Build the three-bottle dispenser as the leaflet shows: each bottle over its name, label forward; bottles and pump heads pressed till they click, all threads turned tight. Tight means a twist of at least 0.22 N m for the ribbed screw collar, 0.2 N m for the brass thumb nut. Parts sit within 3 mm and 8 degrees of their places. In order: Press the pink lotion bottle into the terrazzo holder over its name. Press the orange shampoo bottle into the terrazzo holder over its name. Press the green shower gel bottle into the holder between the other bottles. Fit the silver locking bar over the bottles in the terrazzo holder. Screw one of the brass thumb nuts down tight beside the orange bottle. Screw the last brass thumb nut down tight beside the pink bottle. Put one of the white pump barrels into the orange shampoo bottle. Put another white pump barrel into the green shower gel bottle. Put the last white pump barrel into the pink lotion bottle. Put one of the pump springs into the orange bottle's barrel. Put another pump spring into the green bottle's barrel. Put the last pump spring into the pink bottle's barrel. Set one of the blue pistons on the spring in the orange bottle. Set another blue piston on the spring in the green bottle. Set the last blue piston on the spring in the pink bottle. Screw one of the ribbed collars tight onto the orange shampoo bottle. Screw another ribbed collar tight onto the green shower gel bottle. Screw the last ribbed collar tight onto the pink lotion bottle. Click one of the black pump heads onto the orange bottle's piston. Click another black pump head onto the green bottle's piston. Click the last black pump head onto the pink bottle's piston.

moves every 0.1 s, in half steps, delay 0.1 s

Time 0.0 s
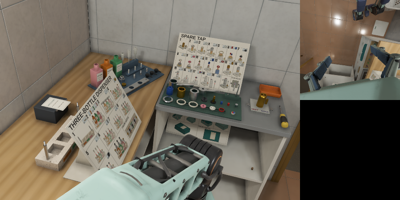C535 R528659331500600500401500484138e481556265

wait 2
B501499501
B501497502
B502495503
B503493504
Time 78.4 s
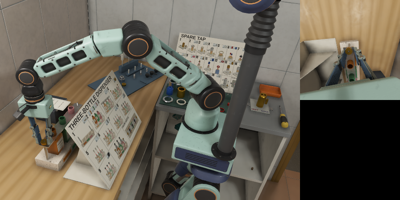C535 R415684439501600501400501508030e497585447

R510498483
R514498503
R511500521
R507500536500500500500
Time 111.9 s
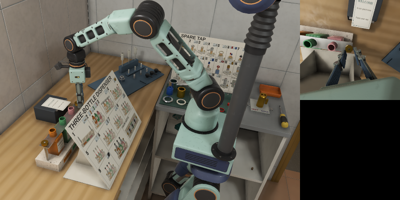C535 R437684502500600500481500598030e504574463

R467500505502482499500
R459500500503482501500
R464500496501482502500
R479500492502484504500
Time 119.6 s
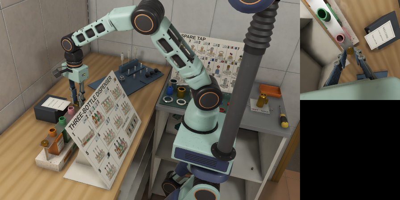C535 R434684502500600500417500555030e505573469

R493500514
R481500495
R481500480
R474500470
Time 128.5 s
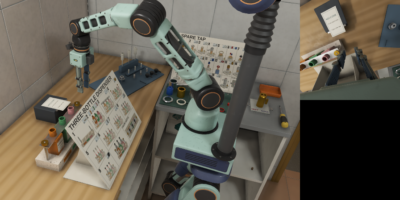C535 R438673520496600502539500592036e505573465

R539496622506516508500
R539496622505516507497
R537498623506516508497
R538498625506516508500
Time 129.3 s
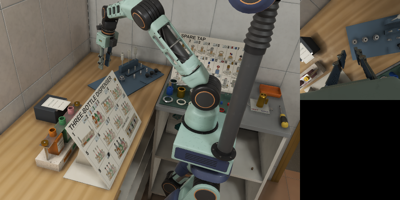C535 R455672574485598510561501579033e505577490

R537496623508516508500
R537498623508516508500
R537498623509516507500
R538498619509516507500
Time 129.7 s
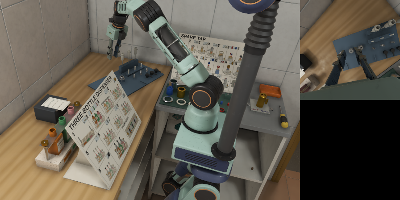C535 R464671601482597517570500572033e506584506

R533498614508516508500
R531498604508514508500
R526502587507512506500
R519506564506508504500
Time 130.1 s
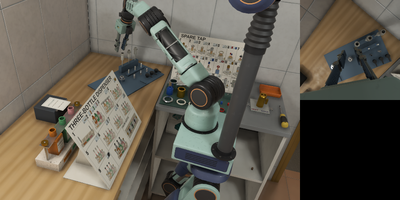C535 R472671627480595524578500563033e512598526

R509514542505506502500
R506522524
R502518510503502501500
R502512504
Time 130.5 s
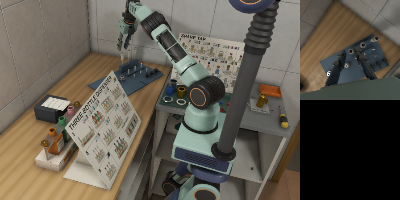C535 R474675633480594527580500560033e513603530

hold
hold
hold
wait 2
R500512500
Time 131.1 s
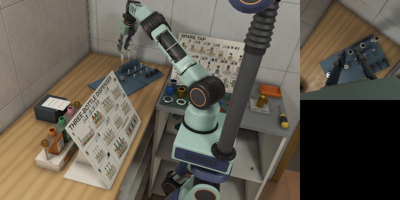C535 R474675633480594527580500560033e513602530

R497524499
R497530499
R498526501
R500520500
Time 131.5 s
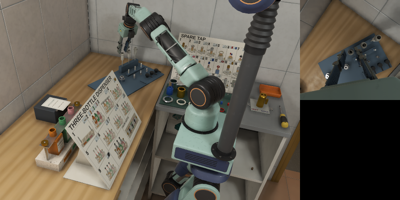C535 R474679633480594527580500560033e512604530

R500512500
hold
hold
R500500500500500500467
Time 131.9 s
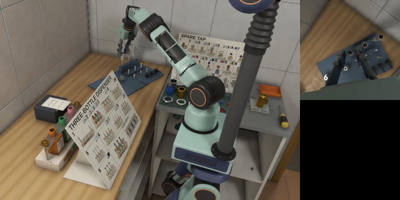C535 R474682633480594527580500560033e512604530

hold
hold
hold
hold
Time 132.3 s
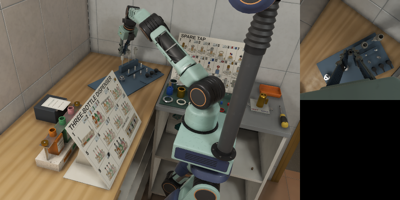C535 R474682633480594527580500560017e512604530

hold
R500498500
R500488500
R500474500
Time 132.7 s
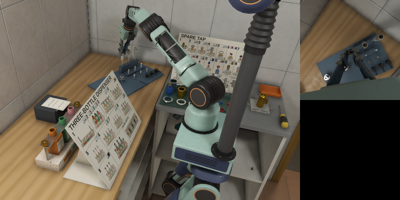C535 R474681633480594527580500560017e512604530

R500458500
R500450500
R500456500
R500466500
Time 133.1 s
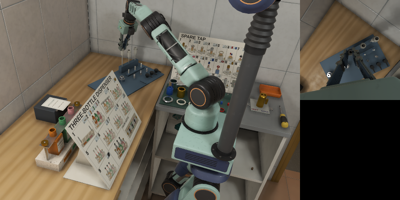C535 R473673633480594527580500560017e513602530

R500480500
R500488500
hold
R500498500
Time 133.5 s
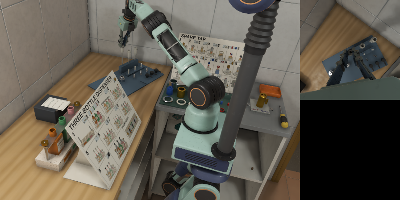C535 R473669633480594527580500560017e514601530

hold
hold
R493498490501496502500
R485494476500492500500
R473490453500486500500
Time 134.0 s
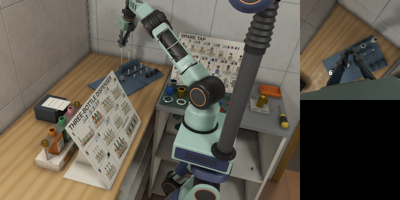C535 R473668631479594527579500562017e514600529

R460488432500478500500
R452482412500472500500
R447480396499466498500
R449480391499464498500e491450434
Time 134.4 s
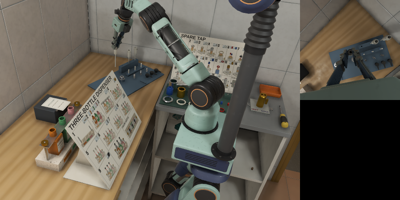C535 R463665615474594523566500575017e511590519

R450480387497462499500
R452482388497460499500
R455482389497460499500
R458482387497460499500
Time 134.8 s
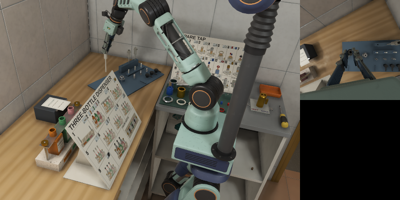C535 R451661588468594514538500592017e512576501

R461482384497458499500
R462482381499456498500
R462482381500456500500
R463484383498456501500
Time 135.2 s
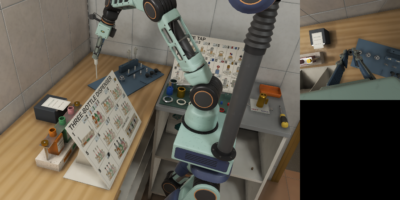C535 R444657565466594504511499599017e515570493

R464484385497458499500
R464482385497458499500
R465482382497458499500
R465482382500456500500
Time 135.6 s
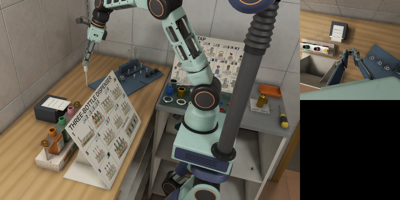C535 R436653539467594493478500598017e519566485

R464484385500456500500
R463482383498456501500
R463484383497458499500
R466484384499458498500
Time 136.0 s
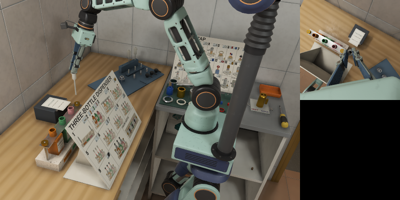C535 R427649510472594481444500583017e519564478

R470484383500460500500
R473482381498460501500
R477482379498462501500
R481482380498466501500
